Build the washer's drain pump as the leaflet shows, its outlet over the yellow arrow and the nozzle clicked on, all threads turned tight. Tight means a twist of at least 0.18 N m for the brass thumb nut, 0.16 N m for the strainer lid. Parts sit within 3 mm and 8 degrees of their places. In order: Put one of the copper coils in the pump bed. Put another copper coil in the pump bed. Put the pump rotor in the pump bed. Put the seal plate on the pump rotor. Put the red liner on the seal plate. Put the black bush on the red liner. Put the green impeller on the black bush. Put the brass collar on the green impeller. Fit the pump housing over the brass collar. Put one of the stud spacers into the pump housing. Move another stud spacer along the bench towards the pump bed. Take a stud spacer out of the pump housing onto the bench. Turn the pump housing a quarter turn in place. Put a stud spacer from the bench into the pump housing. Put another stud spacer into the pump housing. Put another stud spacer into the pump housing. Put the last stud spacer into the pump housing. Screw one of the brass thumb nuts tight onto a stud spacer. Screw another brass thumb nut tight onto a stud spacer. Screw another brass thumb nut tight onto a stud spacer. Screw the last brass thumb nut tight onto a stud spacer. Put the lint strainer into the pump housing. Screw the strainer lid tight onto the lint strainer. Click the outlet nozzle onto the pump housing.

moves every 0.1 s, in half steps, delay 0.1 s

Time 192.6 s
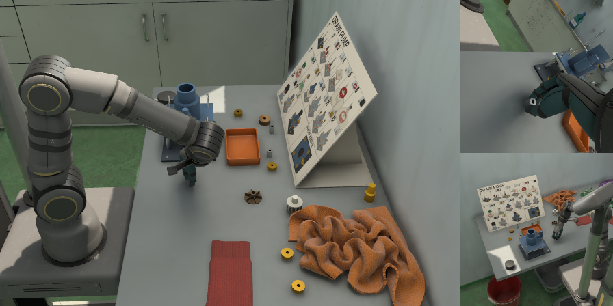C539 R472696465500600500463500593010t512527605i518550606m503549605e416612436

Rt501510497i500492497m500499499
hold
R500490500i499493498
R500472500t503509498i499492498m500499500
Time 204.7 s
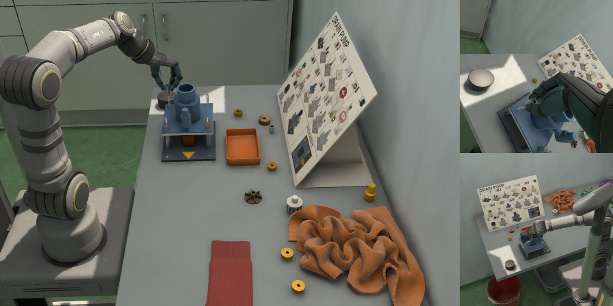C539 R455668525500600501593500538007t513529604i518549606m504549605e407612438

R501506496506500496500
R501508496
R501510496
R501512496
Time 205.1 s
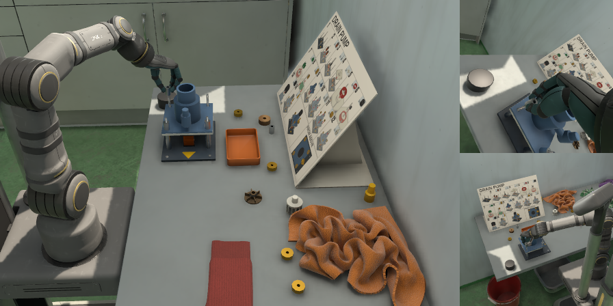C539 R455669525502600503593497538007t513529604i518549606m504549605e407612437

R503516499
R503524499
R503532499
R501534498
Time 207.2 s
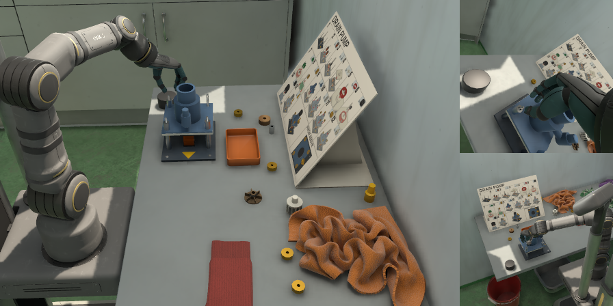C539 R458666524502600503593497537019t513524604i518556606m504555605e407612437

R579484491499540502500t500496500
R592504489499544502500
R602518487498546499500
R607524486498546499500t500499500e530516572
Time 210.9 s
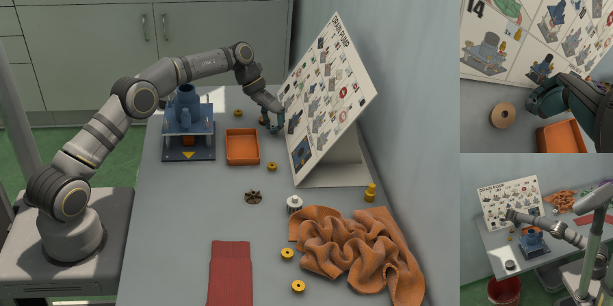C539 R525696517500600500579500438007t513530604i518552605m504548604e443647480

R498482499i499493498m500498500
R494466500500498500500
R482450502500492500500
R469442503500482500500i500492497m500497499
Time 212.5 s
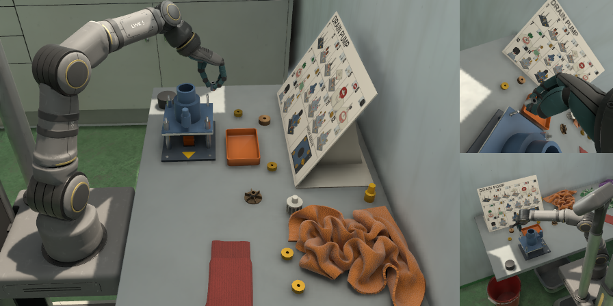C539 R484665525500600500600500497007t513530604i518551605m503547604e415616457

R487508501
R496512500
R500510500
R501508498
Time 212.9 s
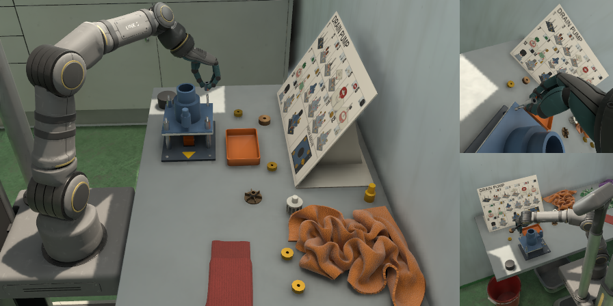C539 R481666525500600500600500504007t513530604i518551605m503547604e414615454

hold
hold
hold
R501502496
R501506496503500499500
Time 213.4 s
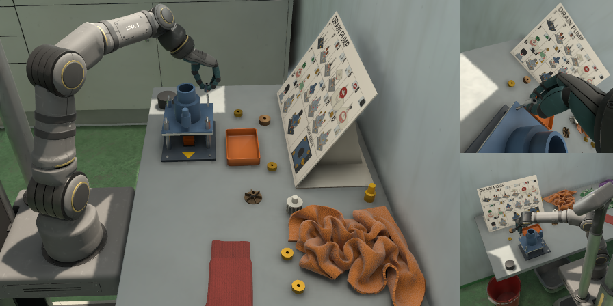C539 R481667525500600500600500503007t513530604i518551605m503547604e414615454

R501508496503500497500
R501508496
R501510496
R501510498
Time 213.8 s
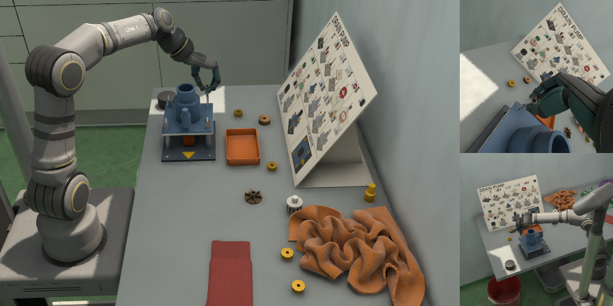C539 R481669525502600501600498503007t513530604i518551605m503547604e414615454

R503512499
R501516498
R501524498
R501532498
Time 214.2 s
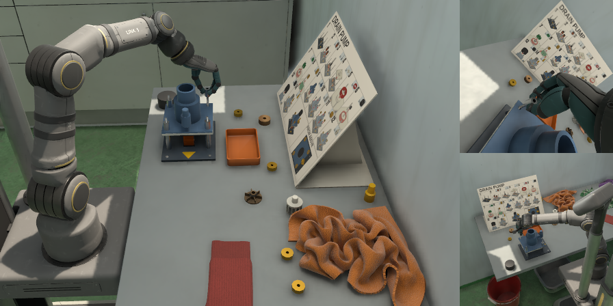C539 R481671525502600501600498503007t513530604i518551605m503547604e414615454

R501534498
R501534496
R501526498t501509497m500499500
R501520498
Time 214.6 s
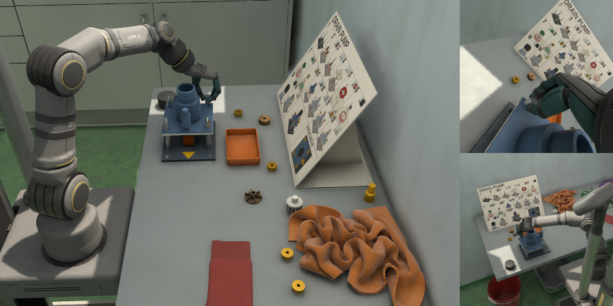C539 R481677525502600501600498503007t513530604i518551605m503547604e414615455

R501512498
hold
Rt501506499i499494499m501499500
Rt501507498i499494498
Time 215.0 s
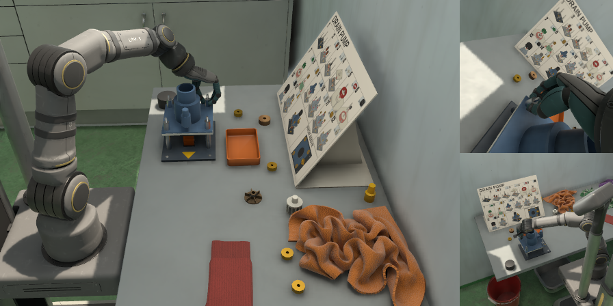C539 R481679525502600501600498504007t512530604i518551605m503547605e414615455

Rt502508497i499493497m500499499
Rt502510497i499492497m500498499
R501500498t501505499i500496499m500499500
R501498498t500500501i500500501m500500501
R501496498t500499500i500501500m500501500
R503494499t500498500i500501500m500502500
R503482499t500498500i500502500m500503500
R504466500t500497500i500503500m500504500
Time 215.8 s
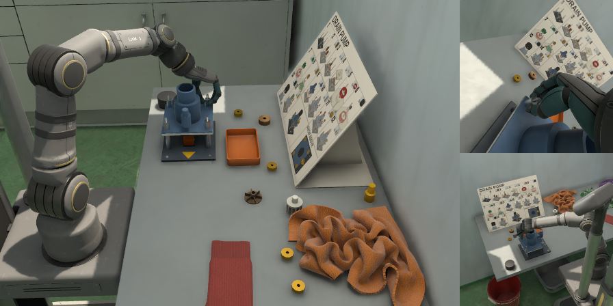C539 R481678525502600501600498503011t512527605i518553605m503549605e414615455

R511454504500494500500t500496500i500504500m500505500
R520454508500486500500t500491500i500509500m500511500
R527466513500474500500t500490500i500509500m500512500
R531480514500464500500i500506500
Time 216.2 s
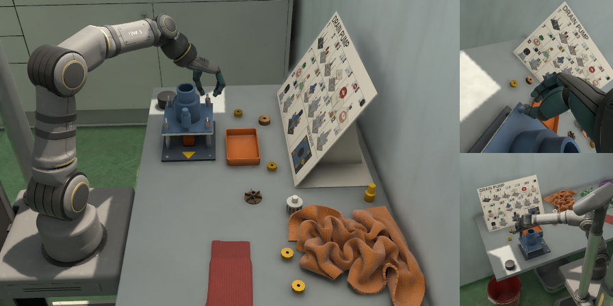C539 R483672526502600501600498508025t512521605i518560606m503558605e414615455

R532494517500458500500t501495500
R534506518500454500500
R537514521499454502500
R541520523499452502500
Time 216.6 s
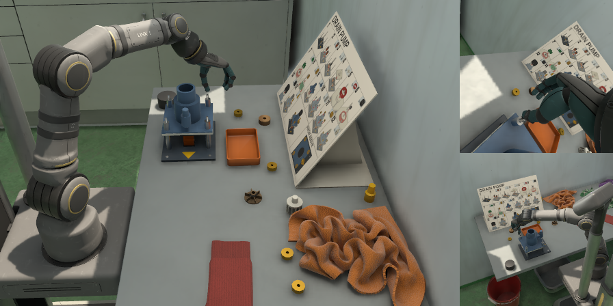C539 R488671529501600501595499532037t513515605i518564605m503564605e417616455

R544524524500452500500
R545528522500452500500
R543532521500454500500
R539532520500454500500
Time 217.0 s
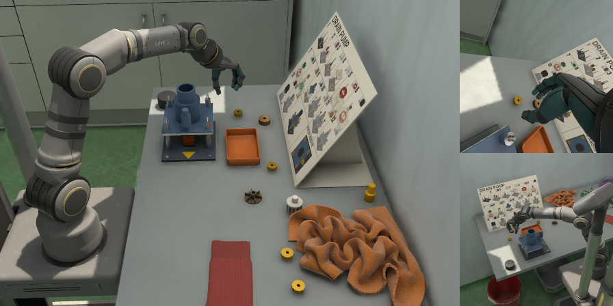C539 R495675534500600500582500557037t513514605i518564605m503564605e422618458

R534534518500456500500
R527534513500460500500
R522538509500470500500
R517540507500482500500
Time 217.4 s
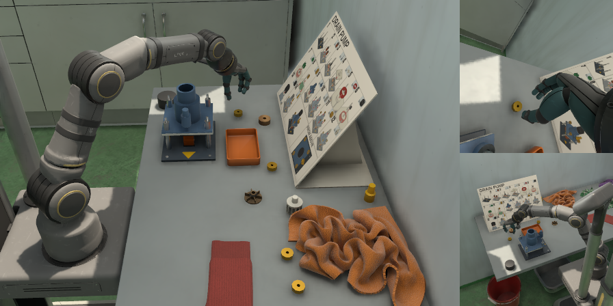C539 R500681537500600500566501575037t513514605i518564605m503564605e431622459

R511538504
R506530502
R503520499
R501510498
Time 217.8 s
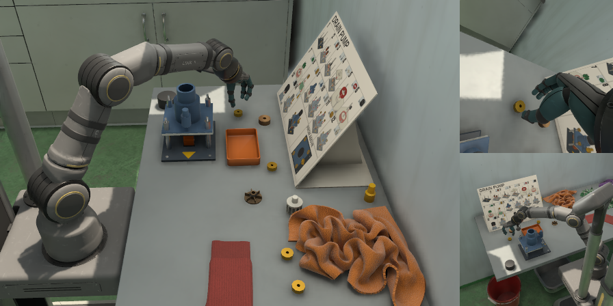C539 R502687538500600499562501579037t513514605i518564605m503564605e435624461

R499506497
hold
hold
R501498498
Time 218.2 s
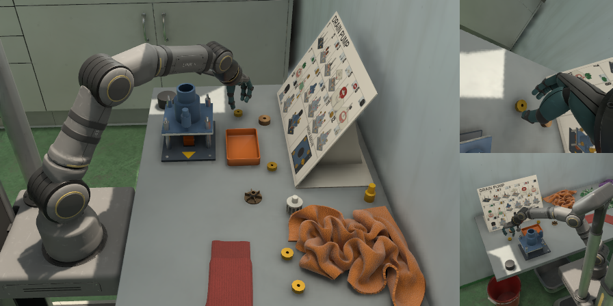C539 R502689538500600499562501579037t513514605i518564605m503564605e435625461

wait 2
R501512498
R500526500
R500536500
R500536500t500504500i500497500m500497500
R500532500t500507500i500494500m500491500
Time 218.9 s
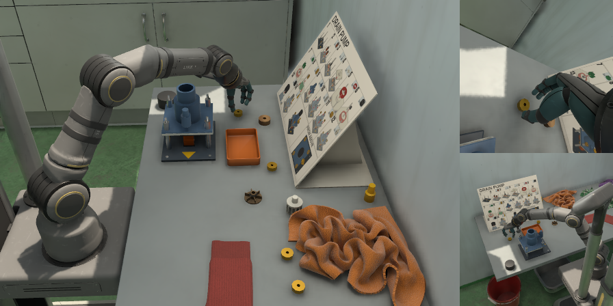C539 R502692538500600499562501579037t513514605i518564605m503564605e435625461

R501526498m500495500
R501516498t500505500i500494500m500494500
Rt500505500i500495500m500496500
Rt500502499i500498499m500498499
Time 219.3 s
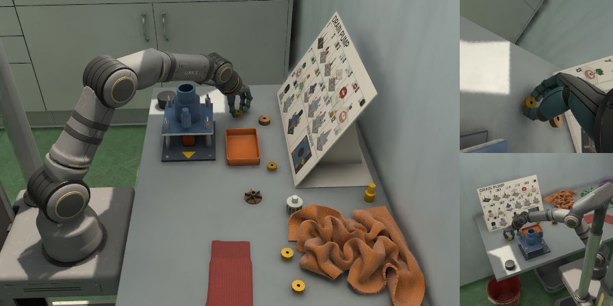C539 R502697538500600499562501579024t513521605i518558606m503557605e436626462

Rt500506498i500496499m500498499
Rt501510497i500493498m500498499
hold
Rt501509498i499492498m500498499
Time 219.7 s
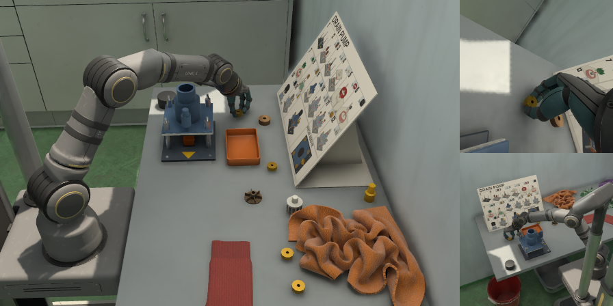C539 R502697538500600499562501579019t513524604i518556605m503554605e436626462

Rm500498499
hold
Rt501509498
R501488498
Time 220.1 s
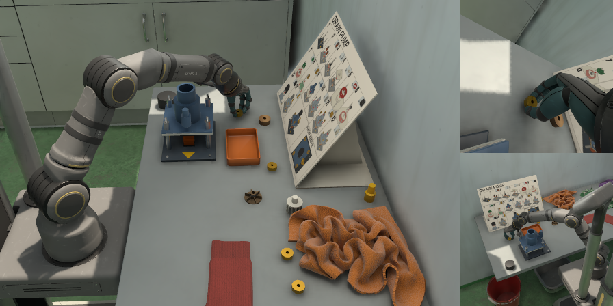C539 R502697538500600499562501579018t513524604i517556605m503554604e436626462

R501470498
R498444495
R494416487
R486400471502492501500
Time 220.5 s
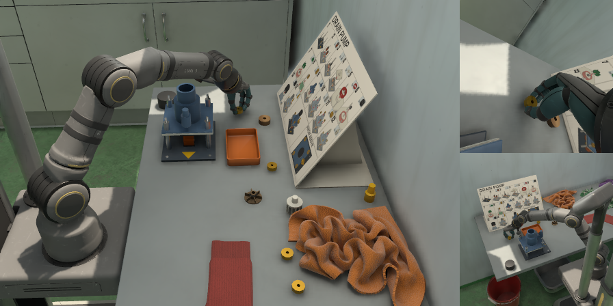C539 R502693538500600499562501579018t513524604i517556605m503554604e436625461

R476398447502482501500
R462410422500468500500
R450428403500460500500
R443442389500456500500
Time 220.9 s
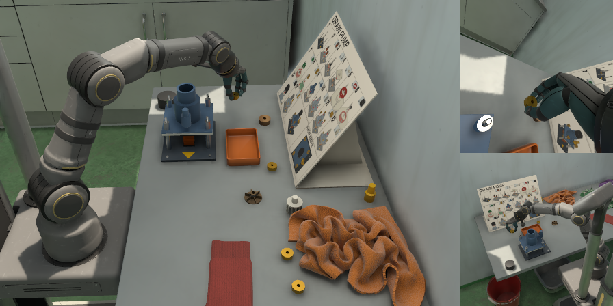C539 R499677531500600500555500584018t513524604i517556605m503554604e431620453

R440452381500456500500
R441458382500456500500
R445468390499460502500
R454480409499466502500
